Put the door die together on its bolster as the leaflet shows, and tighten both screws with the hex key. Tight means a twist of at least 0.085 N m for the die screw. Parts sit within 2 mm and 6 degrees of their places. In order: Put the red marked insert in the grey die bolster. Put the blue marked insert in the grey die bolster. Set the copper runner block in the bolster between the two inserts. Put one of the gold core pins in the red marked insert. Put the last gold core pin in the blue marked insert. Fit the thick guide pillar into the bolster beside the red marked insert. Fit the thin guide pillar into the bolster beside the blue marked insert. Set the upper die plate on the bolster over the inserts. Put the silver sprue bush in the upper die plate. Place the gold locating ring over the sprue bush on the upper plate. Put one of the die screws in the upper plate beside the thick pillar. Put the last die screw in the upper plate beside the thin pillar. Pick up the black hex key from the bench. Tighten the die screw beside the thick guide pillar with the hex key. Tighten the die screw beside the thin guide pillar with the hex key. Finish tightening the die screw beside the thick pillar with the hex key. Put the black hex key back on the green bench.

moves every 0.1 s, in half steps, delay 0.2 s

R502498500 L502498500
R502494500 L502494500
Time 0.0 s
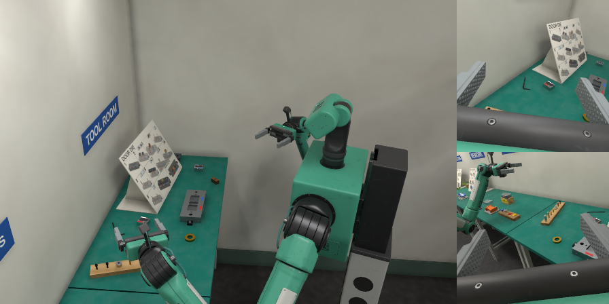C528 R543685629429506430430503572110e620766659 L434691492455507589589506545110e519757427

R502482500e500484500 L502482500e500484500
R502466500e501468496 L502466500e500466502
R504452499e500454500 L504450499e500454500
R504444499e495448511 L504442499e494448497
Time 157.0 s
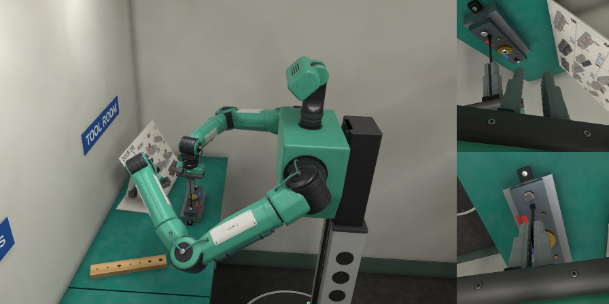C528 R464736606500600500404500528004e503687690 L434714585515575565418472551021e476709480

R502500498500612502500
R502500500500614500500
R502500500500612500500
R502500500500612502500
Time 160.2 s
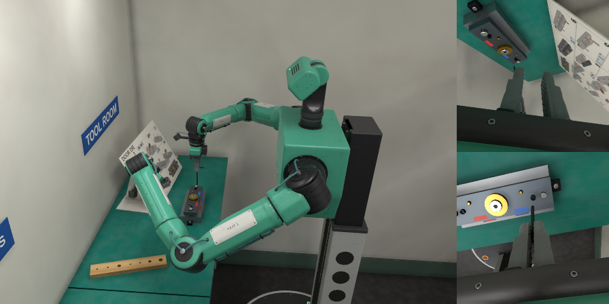C528 R469730640500600499509501600004e529683710 L434714585515575565418472551021e476709480

R502498498500500500500
hold
hold
R496508501
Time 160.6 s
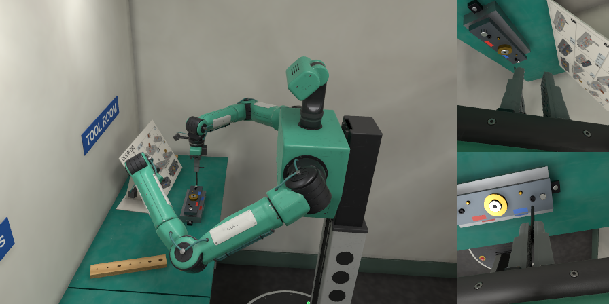C528 R468730640500600500507500600004e529683710 L434714585515575565418473551021e476709480

R490518501
R492522501
R498518500
R504512497
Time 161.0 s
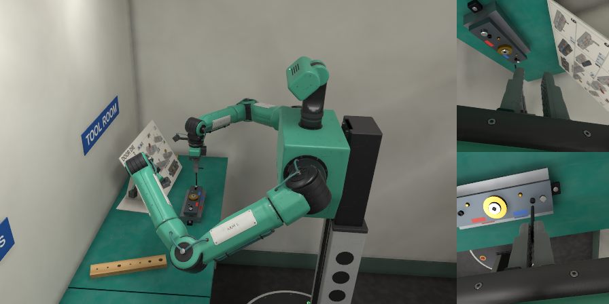C528 R467732640500600500507500600004e529684710 L434714585515575565418472551021e476709480

R504508497
R502506498
R502506498
hold
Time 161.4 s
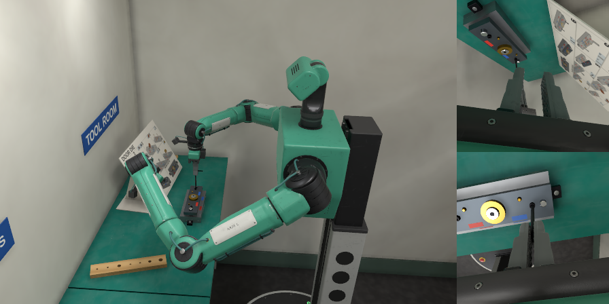C528 R467735641500600500507500600004e529685710 L434714585515575565418472551021e476709480

hold
R502502498
R502500498
hold
R502500498500504502500
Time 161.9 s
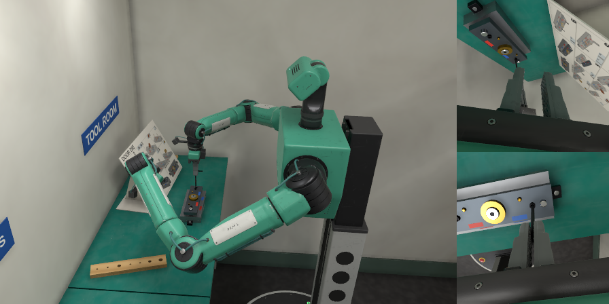C528 R467735640500600500507500600004e529685710 L434714585515575565418473551021e476709480

R502500498500522502500
R502500498500540500500
R502500498500550500500
R502500498500554500500e496500499
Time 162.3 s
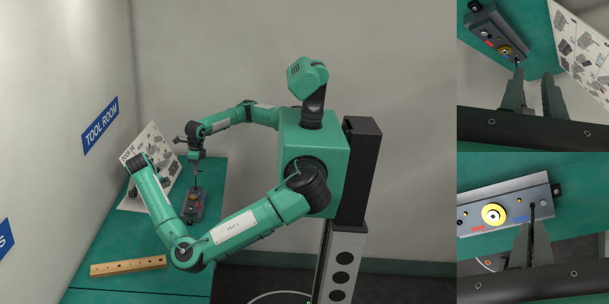C528 R467735641500600500517500599004e530685710 L434714585515575565418472551021e476709480

R502500498500554500500
R502500498500554500500
R501500496500554500500
R501500496500554500500
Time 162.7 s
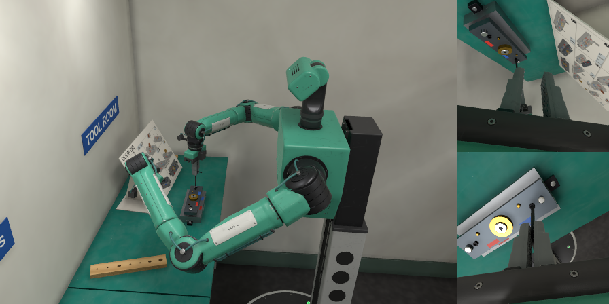C528 R467735641500600500552500586004e529685710 L434714585515575565418473551021e476709480

R502500498500554500500
R504498497500554500500
R504498497500554500500
R502498498500548500500
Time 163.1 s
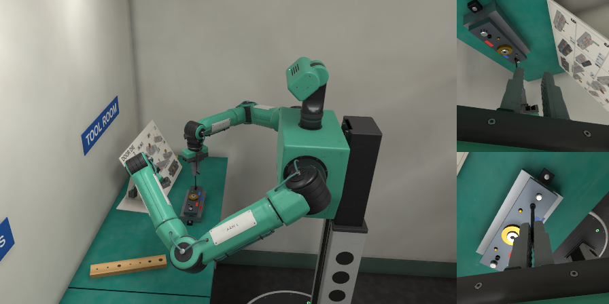C528 R467735640500600500577500564004e529686709 L434714585515575565418473551021e476709480

R502502498500532500500
R502504498
hold
hold
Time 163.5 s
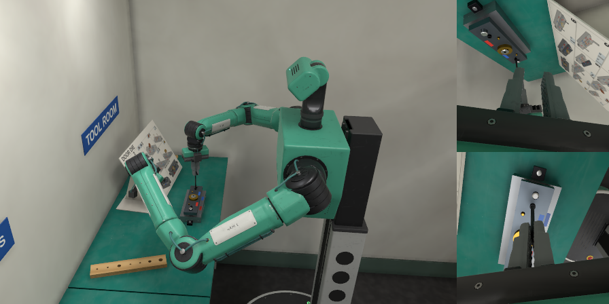C528 R467735640499600500594501534004e530688709 L434714585515575565418472551021e476709480

R502502498
R502500498
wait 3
R500502498
hold
R501502496
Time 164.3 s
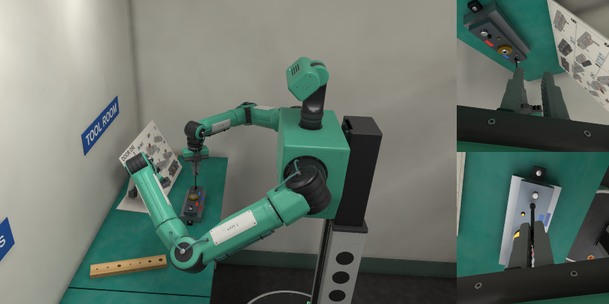C528 R467735640500600500594500534004e530688709 L434714585515575565418473551021e476709480

R503502495
R506502497
R506502499
R504502501
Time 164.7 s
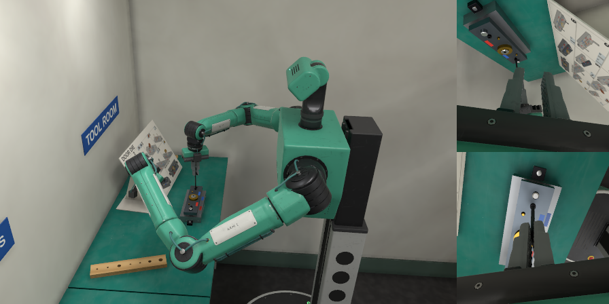C528 R467735640499600501594500534004e529688709 L434714585515575565418473551021e476709480

R502502502
R500502500
hold
R502502498502496500500
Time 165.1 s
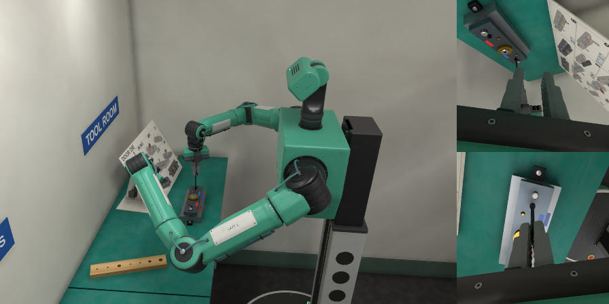C528 R467735640499600499594501534004e530688709 L434714585515575565418472551021e476709480

R502502498500478500500
R502500498500458500500
R502500498500448500500
R502500498500446500500
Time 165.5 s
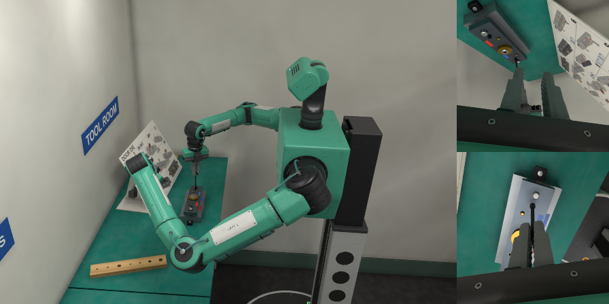C528 R467735640500600500590500543004e530688709 L434714585515575565418472551021e476709480

R502498498500446500500
R504496499500446500500e496492499
R502496500500446500500 L502498498
R502496498500444502500
